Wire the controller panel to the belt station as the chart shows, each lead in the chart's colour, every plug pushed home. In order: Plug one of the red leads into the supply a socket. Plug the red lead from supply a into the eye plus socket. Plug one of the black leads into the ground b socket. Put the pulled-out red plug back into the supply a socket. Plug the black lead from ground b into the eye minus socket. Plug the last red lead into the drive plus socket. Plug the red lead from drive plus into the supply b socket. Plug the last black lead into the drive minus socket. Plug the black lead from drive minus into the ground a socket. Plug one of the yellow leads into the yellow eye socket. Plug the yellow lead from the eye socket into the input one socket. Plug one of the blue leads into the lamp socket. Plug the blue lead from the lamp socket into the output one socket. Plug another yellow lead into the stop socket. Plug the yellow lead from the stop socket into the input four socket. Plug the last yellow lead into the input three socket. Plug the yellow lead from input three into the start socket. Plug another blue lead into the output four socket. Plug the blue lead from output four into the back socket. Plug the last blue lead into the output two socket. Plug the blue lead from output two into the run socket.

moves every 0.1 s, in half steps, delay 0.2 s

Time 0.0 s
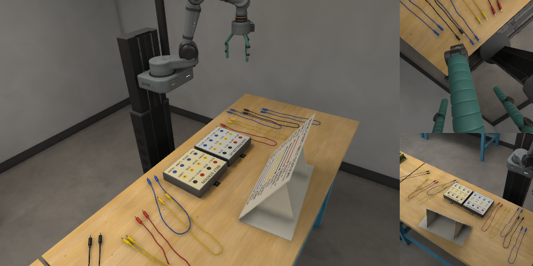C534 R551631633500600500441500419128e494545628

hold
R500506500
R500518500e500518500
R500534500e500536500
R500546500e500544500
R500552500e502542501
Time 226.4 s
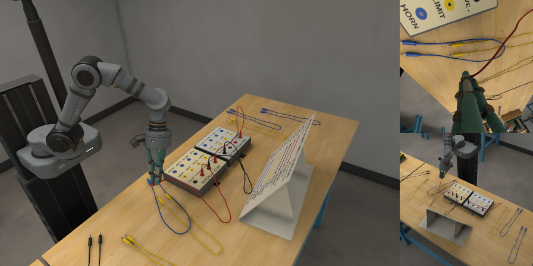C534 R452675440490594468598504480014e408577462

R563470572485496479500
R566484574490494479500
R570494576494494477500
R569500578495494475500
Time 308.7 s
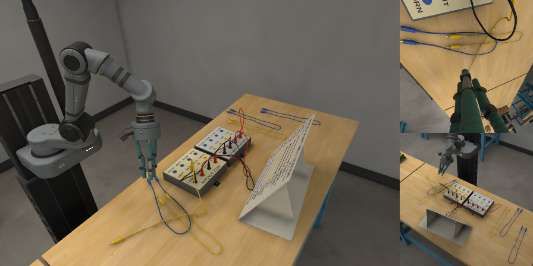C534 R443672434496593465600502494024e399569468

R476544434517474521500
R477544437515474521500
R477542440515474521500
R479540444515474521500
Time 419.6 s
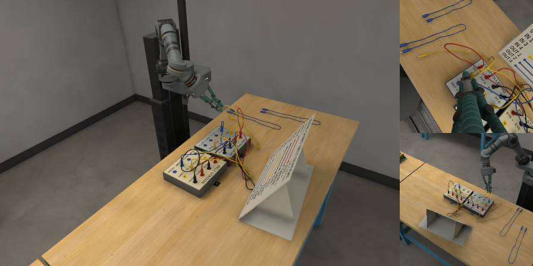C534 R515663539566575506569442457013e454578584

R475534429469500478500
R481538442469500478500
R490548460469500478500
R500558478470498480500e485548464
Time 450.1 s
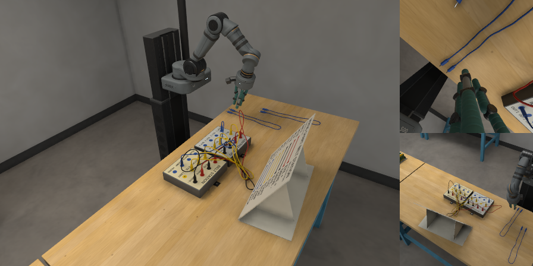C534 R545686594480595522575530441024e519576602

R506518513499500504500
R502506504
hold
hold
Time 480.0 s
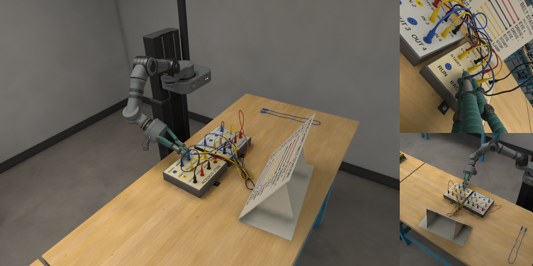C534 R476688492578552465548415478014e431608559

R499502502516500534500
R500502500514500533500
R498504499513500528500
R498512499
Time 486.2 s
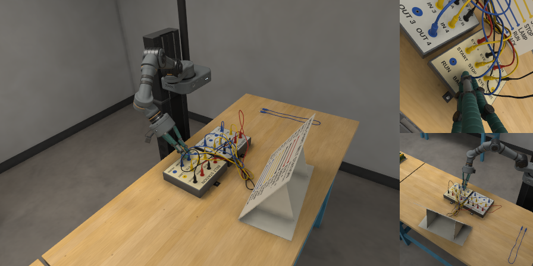C534 R475689491556579476572439467014e443601560

hold
R499500502
R497490505
R491478506
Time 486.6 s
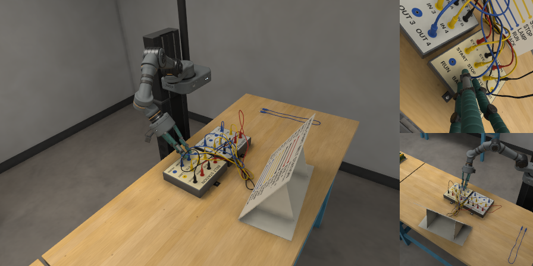C534 R475689491556579475572439467024e443600560

R487464506
R485452509
R485442516504500501500
R489432528512500503500
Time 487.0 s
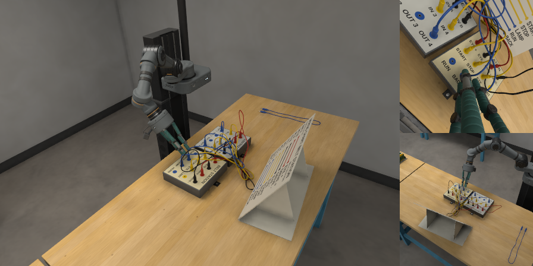C534 R474684492556579475572439467024e442598562

R497422538518500505500
R511426550523500505500
R526442560526498505500
R541460569527498506500
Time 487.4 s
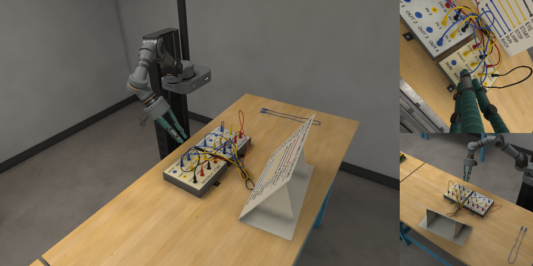C534 R472667499554583482573444461024e444588568

R553482575527498506500
R565494580524496506500
R568498582522496507500e539472528
R569498585522496507500
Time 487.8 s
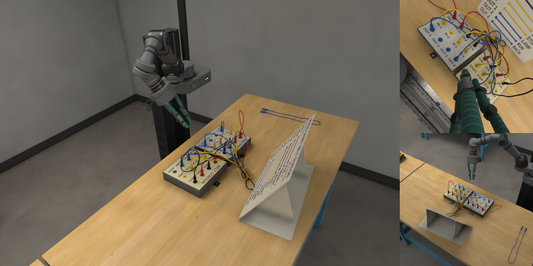C534 R481660514550587498576456452024e452582573

R566498586522496507500
R569498585521494509500
R570498584519494508500
R568498582518494509500
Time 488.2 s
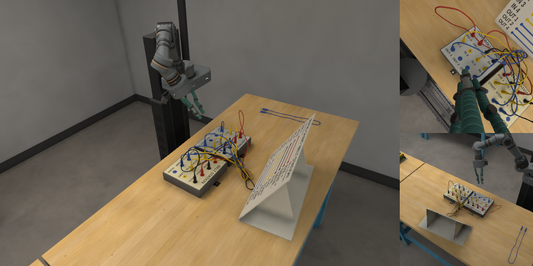C534 R495659533545589512579467448024e462576581

R565498583515494510500
R567498584512494510500
R567498584511494512500
R568498582508494513500
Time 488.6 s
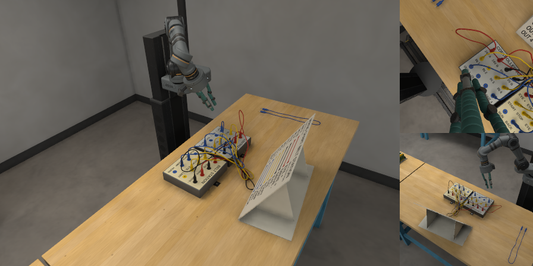C534 R508659548539589523582478448024e469573586

R568498582508494513500
R567502580508494513500
R571508570506494513500
R577520557502494516500
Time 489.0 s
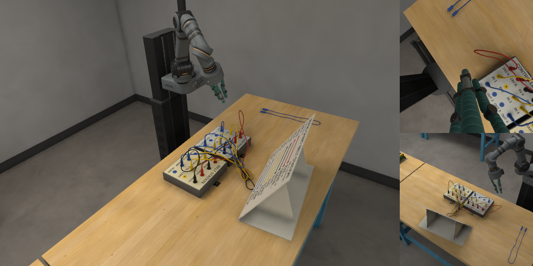C534 R525658569528591531586491450024e482569596

R583534545501494517500
R587542535498496518500
R589546529495496518500
R591548528494496517500
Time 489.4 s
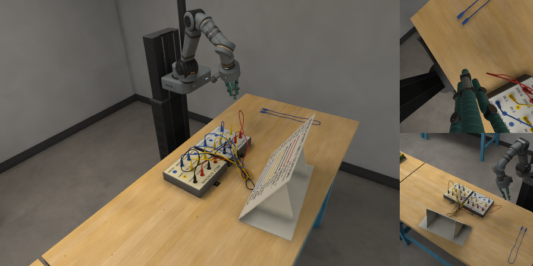C534 R543664581515593533589502454024e500572597

R591548528494496517500
R590548527492498519500
R588548526491498521500
R589548529490498520500
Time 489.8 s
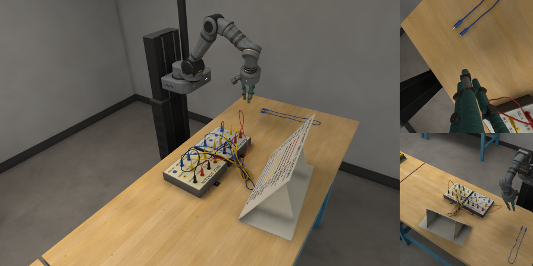C534 R560673586501595530589513456024e517578597

R591550528489500521500
R588548526489500521500
R582544525490500520500
R572540521489502517500
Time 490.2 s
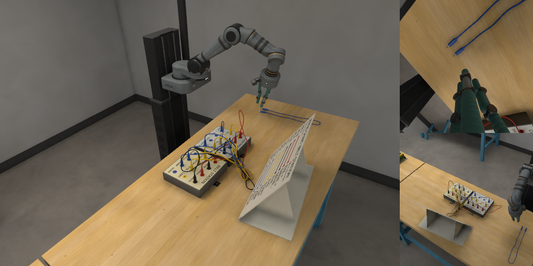C534 R582685593482595524586527456024e549598603

R554530516492502512500
R537520510495500508500
R519510500
hold
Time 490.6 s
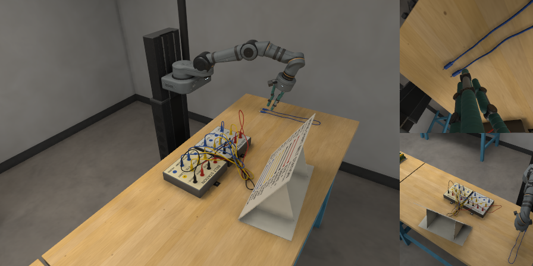C534 R596692598470594519582535454024e565621610

hold
hold
R490506505501502503500
R478512512503502507500
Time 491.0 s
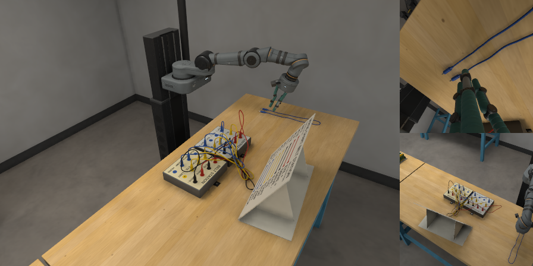C534 R597693598470594517582535454024e566624610

R467514517505502510500
R464516519507502512500
R463520521507502512500
R464522519506504509500
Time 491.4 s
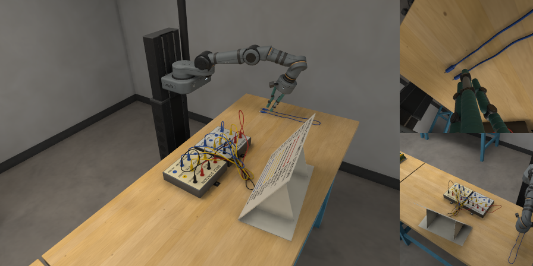C534 R592696601464591520578541454024e565619610

R475522512506502506500
R487520506
R495518504
R499510502
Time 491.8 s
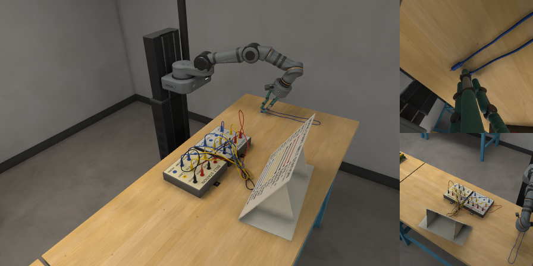C534 R586700604460588525575547454024e564618609

R500504500
hold
hold
R500504500500500500476
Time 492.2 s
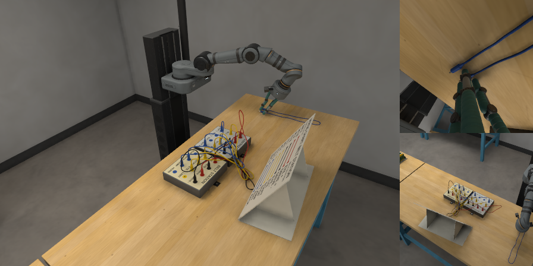C534 R585702605459588525575547454024e564618609

hold
hold
hold
hold
hold
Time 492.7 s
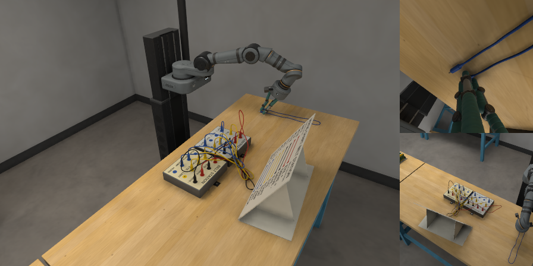C534 R585703605459588525575548454016e564618609

hold
hold
hold
hold
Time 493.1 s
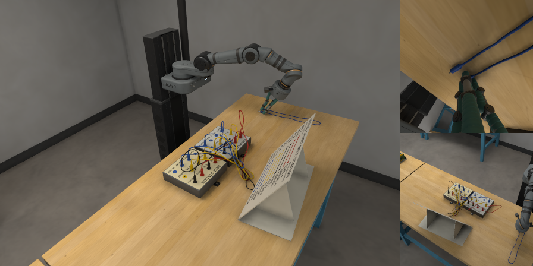C534 R585703605459588525575548454014e564618609

R502494501501500496500
R500484500503500488500
R495466497505498477500
R489452491506496468500
R479444477507498467500
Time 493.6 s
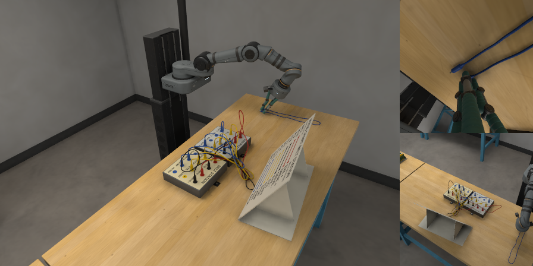C534 R585701605465590526578543455014e560609608

R469442463507500467500
R460438452507500467500
R452436445507500467500
R450434441506502466500
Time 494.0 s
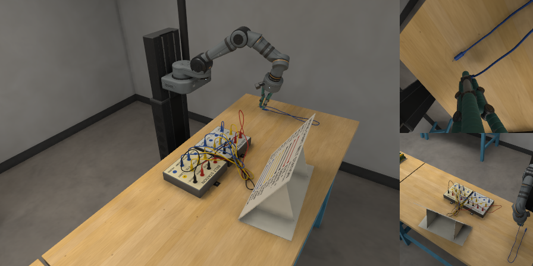C534 R580689599489595529588523458014e540588602

R448432440505502467500
R448432440504504469500
R448434440504504469500
R448440440501504469500
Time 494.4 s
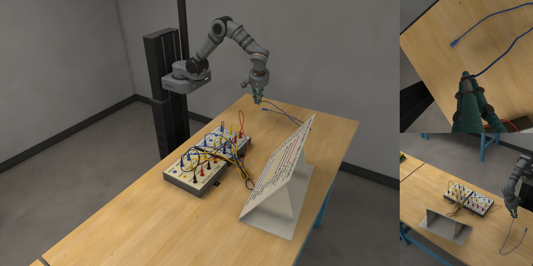C534 R569674586515594531590500457014e516576597

R444446440498506470500
R437462440496506473500
R428478439492506476500
R422490437488506475500
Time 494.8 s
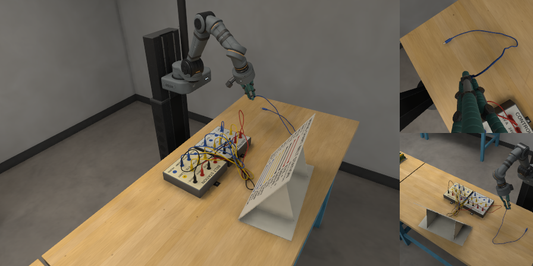C534 R559662574535589530587481454014e501572596

R417494437485506476500e416494490
R416496438482506476500
R416498438479506477500
R418500439478504479500
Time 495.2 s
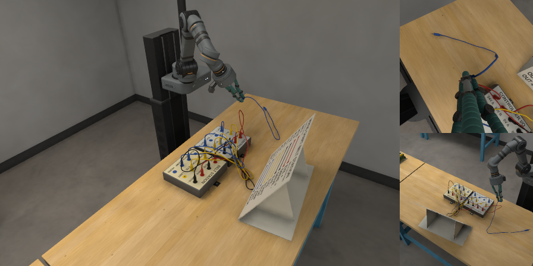C534 R539659559555582518578458453014e479570594

R419502440475504479500
R420516448474504478500
R423530457474502478500
R429544466471500479500
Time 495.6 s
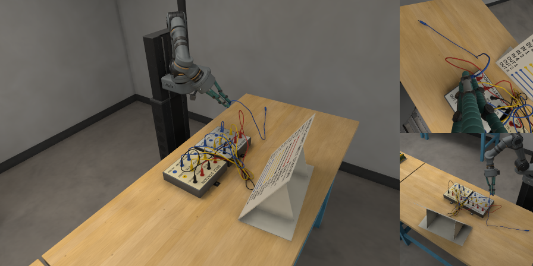C534 R524659547567574504569441458014e468570592

R440558475470498480500
R460566484470498480500
R480568490472498481500
R499564490477498485500
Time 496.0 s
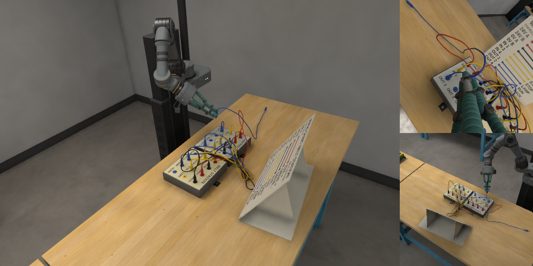C534 R507670539580559488555421474014e451579578

R512556489480498490500
R517538489489498495500
R513520492
R507508497
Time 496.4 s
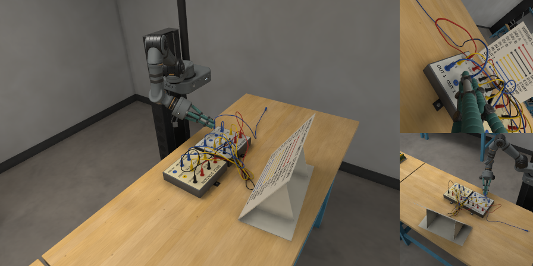C534 R507683537586547481546412489014e446592565

hold
hold
hold
hold
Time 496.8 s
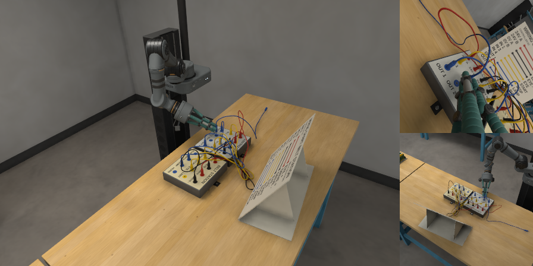C534 R508685536586547481546412489014e447592564

hold
hold
R500504500
R500508500501500503500
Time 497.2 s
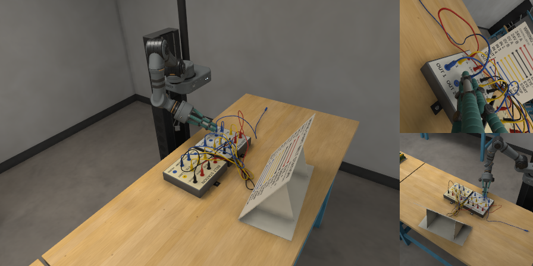C534 R508685536586547481546412489014e447592564

R500508500
R500508500501500503500
R500510500
R500510500
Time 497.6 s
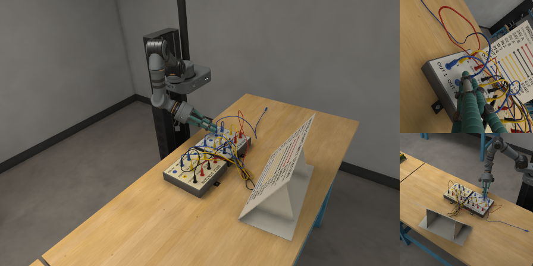C534 R508686536585549481547413489014e448593563

R500510500
R500508500
hold
hold
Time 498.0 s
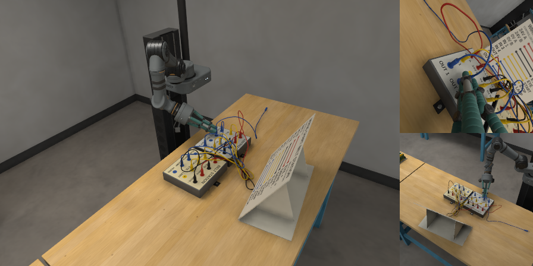C534 R508688536585549481548413489014e447595562

hold
R500504500503500514500
R500504500506500528500
R500504500509500534500
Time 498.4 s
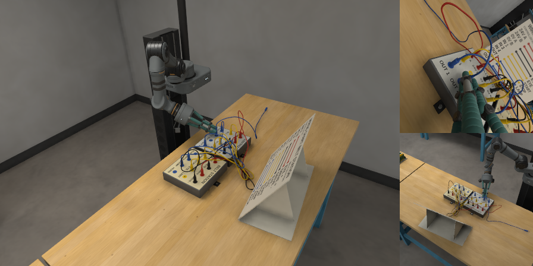C534 R508688536585549481548413489014e447595562

R500502500507500533500
R500502500508500532500
R500502500506500530500
R500502500506500530500
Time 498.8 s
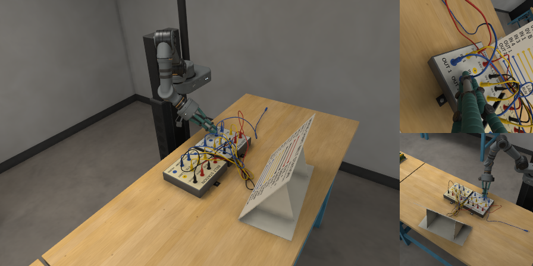C534 R509688536568571485570430484014e459582572

R500504500506500528500
R498510499
R498518499500500500500
R496522499501502496500
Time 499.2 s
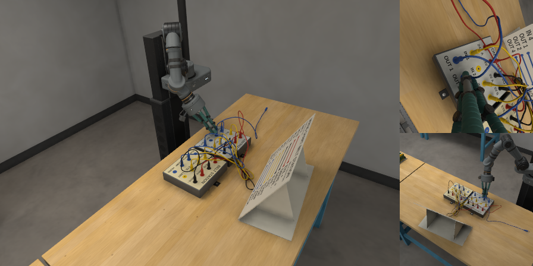C534 R509688536555583488581444483014e466578577

R497522498
hold
R501514498501500506500
R501506498
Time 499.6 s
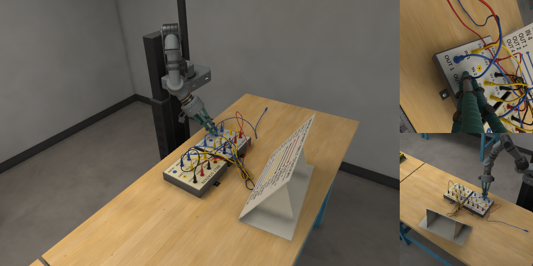C534 R508689536558581488579441482014e464579575

R500500500
R500498500
R500496500
hold
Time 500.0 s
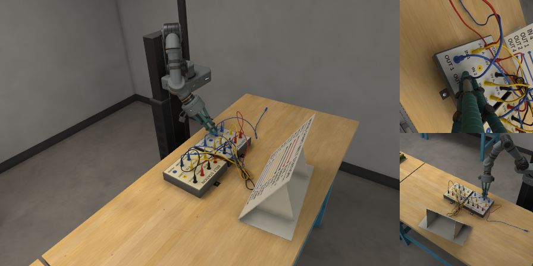C534 R508689536556582488580443482014e465579576

hold
R498496499
hold
hold
